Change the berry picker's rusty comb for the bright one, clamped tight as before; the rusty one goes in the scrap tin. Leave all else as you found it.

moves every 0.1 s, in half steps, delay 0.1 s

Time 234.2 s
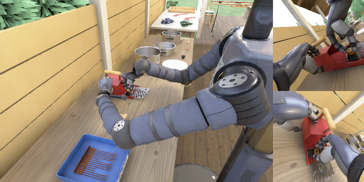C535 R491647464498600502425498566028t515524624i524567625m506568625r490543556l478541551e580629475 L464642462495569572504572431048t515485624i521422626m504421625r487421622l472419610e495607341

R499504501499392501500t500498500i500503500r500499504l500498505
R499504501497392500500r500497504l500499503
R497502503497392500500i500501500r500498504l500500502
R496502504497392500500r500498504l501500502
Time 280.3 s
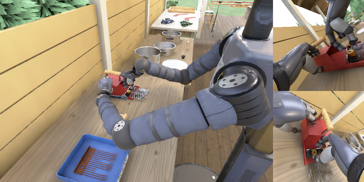C535 R491643464498600502441497580035t516522624i524571625m506573625r490541564l478539559e575629472 L464642461495569572504572431048t515485624i521421626m504421625r487421622l472419610e495607341

R501482517499468499500e517486538
R504494520500456500500
R504502522500450500500
R504508522499446499500
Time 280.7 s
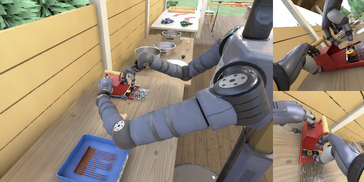C535 R492639467497600502421497562033t515523624i524571625m506571625r490541566l478539559e581626481 L464642461495569572504572431048t515485624i521421626m504422625r487421622l472419610e495607341

R502510524499442499500 Li500502499
R504510525499442499500
R504510525499444501500
R504510525499444501500
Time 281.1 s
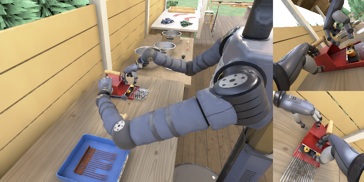C535 R494640472498600501403498523033t515523624i524571625m506571625r490541566l478539559e590622491 L464642461494569572504572431048t515485624i521422625m504422625r487421622l472419610e495607341

R504510525499444499500 Li500501500
R502508524499448499500
R502512521500454500500
R501516514499466501500 Lm501518496
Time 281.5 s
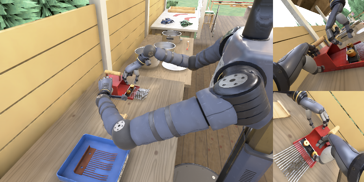C535 R495642476498600500402498482033t515523624i524571625m506571625r490541566l478539559e594617497 L464642461494569572504572431048t515485624i521422625m504422625r487421622l472419610e495607341

R499522510497478500500
R499526507499490499500 Li500501501
R497528506501496499500
R497522503
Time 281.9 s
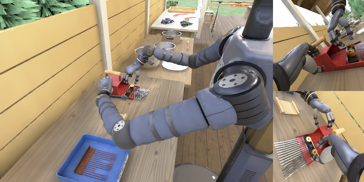C535 R496646478498600499405497468033t515523624i524571625m506571625r490541566l478539559e595617497 L464642462494569572504572431048t515485624i521422625m504422625r487421622l472419610e495607341

R496516502
R496512502
hold
hold
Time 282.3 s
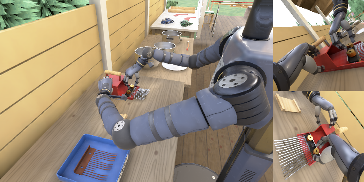C535 R496648478498600499405497468033t515523624i524571625m506571625r490541566l478539559e595618497 L464642462495569572504572431048t515485624i521422626m504422625r487421622l472419610e495607341

Lm501517497
Li500500499
hold
Rt500503500i500497500m500497500
R497504503499502499500t500505500i500496500m500495500
R497504503499504499500i500496500m500495500
R497504503500504500500t500504500i500496500m500495500
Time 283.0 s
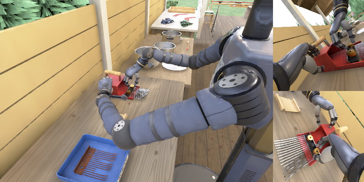C535 R496648478498600499405498469025t515527624i524567625m506567625r490541566l478539559e595618497 L464642461494569572504572431048t515485624i521422625m504422625r487421622l472419610e495607341

R497504503500504500500t500504500i500496500m500496500
R497504503500504500500t500503499i500499500m500499499
R497504503500504500500t501507498i500499499m500498498r500500498l501501498 Li499501501
R496504504500504500500t501510497i499497499m500496498r500500497
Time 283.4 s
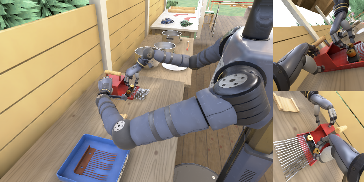C535 R496649478498600499404498472021t515529624i524564625m506565625r490541565l479539559e596618496 L464642461494569572504572431048t515485624i521421625m504422625r487421622l472419610e495607341

R494502503499508499500l501501497
R496502502499536499500t501509498i499496499m499495499r500500497
R496502502500566500500r500500497l500500498
R496502502500588500500t502510498m500495499l500500498
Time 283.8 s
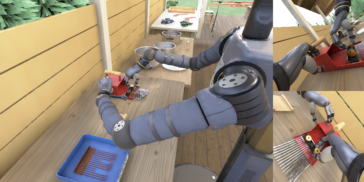C535 R496649478498600500400498498018t513530624i523564625m506563625r490541561l479540556e597621494 L464642461494569572504572431048t515485624i520422626m504422625r487421622l472419610e495607341

R494504503500600500500i500496499r500500497l500500498 Li501501499
R493504502500604500500t505510498l500501498
R493502499500604500500
R493502499501604499500t506511497r500501498l500501498
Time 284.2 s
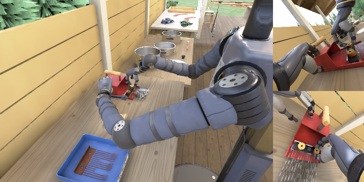C535 R496649478498600501427498568018t512530624i524563625m507562625r490541559l479541553e588630481 L464642461494569572504572431048t515485624i521422625m504422625r487421622l472419610e495607341

R492504500501602499500 Li500501500
R492502500501584499500
R493502502501560499500t507511497r499501498l500501499
R493502502501532499500
